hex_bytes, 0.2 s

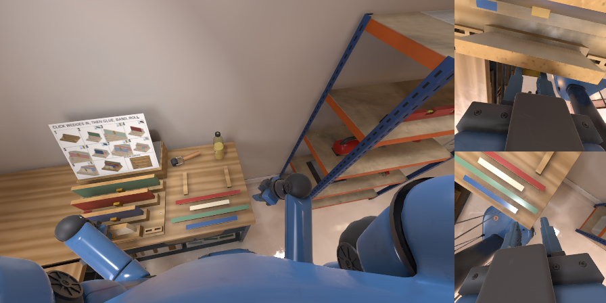R 130 664 266, -34 90 25, 60 0 80, 36. L -518 792 120, -13 99 2, 98 12 18, 27. Base. Camera 918, 0 81 58, 100 0 0

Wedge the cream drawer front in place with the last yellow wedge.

8008008008008008009F082380D859800800800FEA800800800
